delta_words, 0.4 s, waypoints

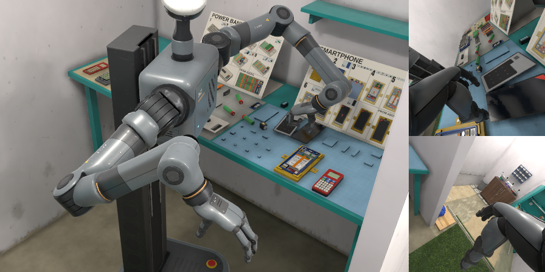R 61 772 711, 0 100 0, 95 0 -32, 96, tips 17 -13 122, 29 106 123, 6 107 125, -18 107 121. L 375 963 1459, -3 100 1, 90 3 -43, 39, tips 17 -8 124, 27 -85 125, 6 -44 75, -13 -41 67. Base. Camera 1026, 1 57 82, 100 -2 0

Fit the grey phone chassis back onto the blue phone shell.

R tipaway 0t500500500i500500500m500500500r500500500 L left 14 down 6 away 96 tipaway 1 ccw 3 tipleft 2 open 1t500500500i500500500m500500500r500500500 B500500500
